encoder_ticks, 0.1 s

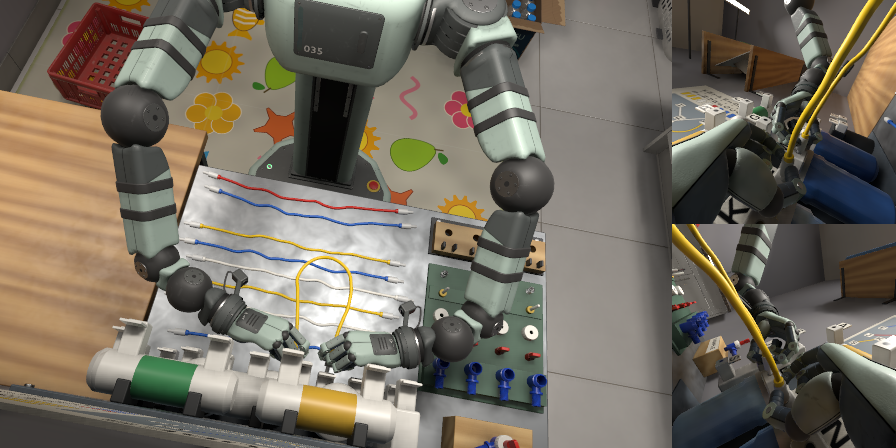R joints 91 12 30 55 -57 -11 -79, 650 35 167, 45 64 -62, 0 70 72, 2, tips 16 28 90, 16 48 91, 5 38 52, -8 37 47. L joints 88 25 33 50 -65 -26 -75, 647 81 169, 43 -65 -63, 1 69 -72, 3, tips 16 -28 90, 15 -48 91, 5 -38 53, -8 -36 47. Torso joints 725. Base. Camera 756 37 956, -41 3 -91, -16 98 10
3082,2185,2387,2673,1404,1928,1153,2,16,28,90,16,48,91,5,38,52,-8,37,47,3044,2332,2421,2613,1311,1748,1195,3,16,-28,90,15,-48,91,5,-38,53,-8,-36,47,725,0,0,2048

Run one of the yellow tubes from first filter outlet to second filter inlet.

3075,2182,2391,2656,1406,1922,1159,0,17,41,84,18,35,82,5,38,53,-8,37,47,3035,2328,2430,2593,1313,1742,1201,0,17,-41,83,18,-35,83,5,-37,53,-8,-36,47,725,0,0,2048
